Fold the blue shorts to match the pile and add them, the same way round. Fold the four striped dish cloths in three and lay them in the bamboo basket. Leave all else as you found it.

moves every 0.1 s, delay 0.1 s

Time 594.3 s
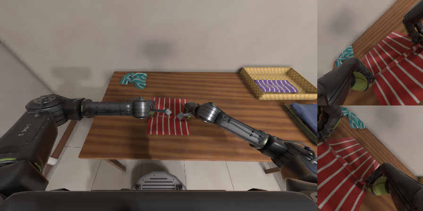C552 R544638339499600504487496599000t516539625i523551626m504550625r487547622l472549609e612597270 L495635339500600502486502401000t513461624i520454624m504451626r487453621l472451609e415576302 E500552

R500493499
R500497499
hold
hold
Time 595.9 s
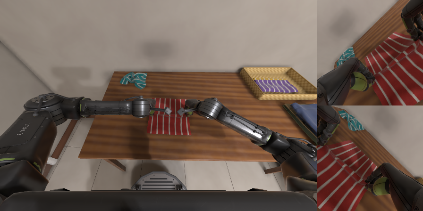C552 R544632339500600504487496599000t516539625i523551626m504550625r487547622l472549609e612596272 L495632340500600503485503401000t513461624i520454624m504450627r487453621l472451609e415575302 E500552

R499472505503500500500 L498471505503501500500e497484503
R498472506503500500500 L498470507503501500500e497485503
R498471508503499499500 L498471508504501500500e498484503
R497471509503499500500 L498471509504501500500e498486502
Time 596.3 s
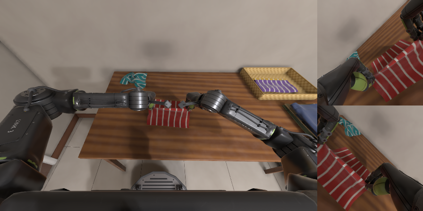C552 R544621342500600508487492599000t516539625i523551626m504550625r487547622l472549609e612592275 L494620343500600508484508402000t513461624i520454624m504450627r487453621l472451609e414569303 E500552

R497471511504500500500 L497471511504500500500e499486502
R496472512504500500500 L497472512504500500500
R496472513504500500500 L496472513504500500500
R496472514504500500500 L496472514504501500500
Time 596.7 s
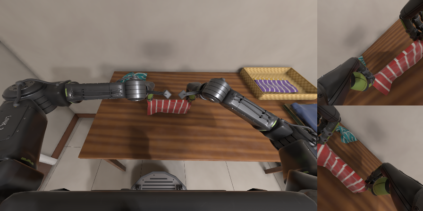C552 R543609347500599513487487598000t516539625i523551626m504550625r487547622l472549609e611589281 L493608348500599514483513402000t513460624i520454624m504450627r487453621l472451609e413562304 E500552

R496473515504500500500 L496473515504501500500
R496473516504500500500 L496473516504500500500
R496473516504499500500 L497474516504500500500
R497474516505499499500 L497474515504500500500
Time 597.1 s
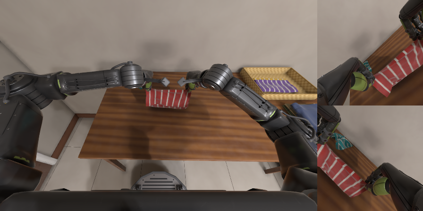C552 R541597354500598519486481597000t516539625i523551626m504550625r487547622l472549609e607585287 L491597355500598519483519403000t512460624i520454624m504450627r487453621l472451609e412557304 E500552

R497475516505500500500 L497475515504500500500e501488501
R497476517504500500500 L497475517505500499500e501486501
R497476518504500500500 L497476518505500499500
R496477518505500500500 L497477518504500500500
